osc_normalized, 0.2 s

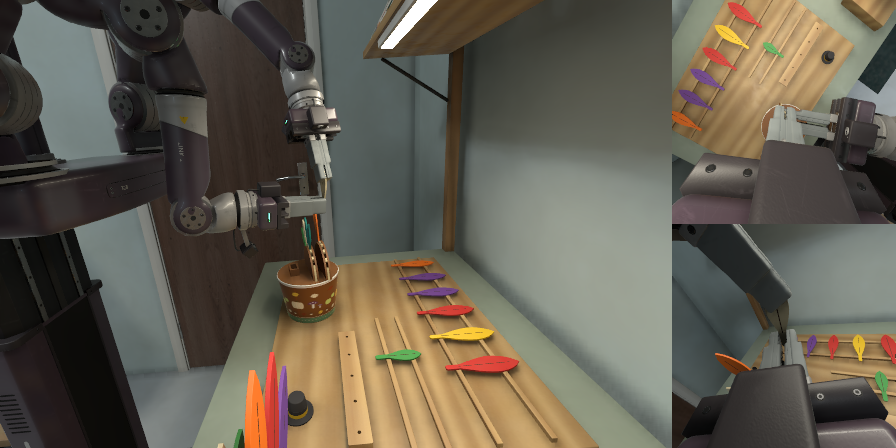R 457 -18 268, 92 39 -10, 38 -92 -11, 8. L 471 -18 326, 15 -38 -91, -92 -39 1, 2. Base. Camera 474 -621 413, 2 96 -30, 100 -5 -6

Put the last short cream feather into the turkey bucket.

[-0.002, -0.002, 0.002, -0.002, 0.004, -0.002, 0.49, 0.000, 0.000, 0.000, 0.000, 0.000, 0.000, 1.00, 0.000, 0.000, 0.000]
